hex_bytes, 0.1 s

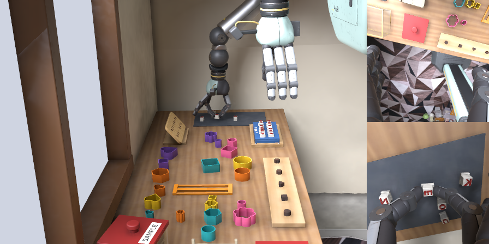R 102 691 2037, -5 100 2, -97 -6 23, 11, tips 0 -15 145, 23 87 140, 0 14 146, -23 90 139. L 182 317 1127, 0 100 0, -8 0 100, 126, tips 0 76 145, 23 -74 147, 0 -74 147, -23 -74 147. Base. Camera 726, -2 33 94, 100 5 0

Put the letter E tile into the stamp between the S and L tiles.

8257DE76C80180B738FFF800800800800800800800800800800800800800800800800800800000800800800800800800800800800800800800800800800
